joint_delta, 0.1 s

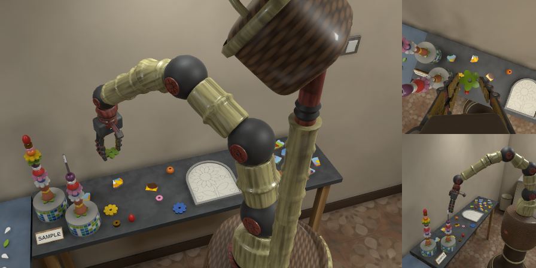R joints 22 15 38 74 -3 42 13, 655 -262 1027, 16 -11 -98, -54 -84 0, 52. Torso joints 265. Base. Camera -21 705 2047, 24 -73 -64, -95 -30 -1

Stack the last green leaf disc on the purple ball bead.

R473486472492500557515492 B500500500
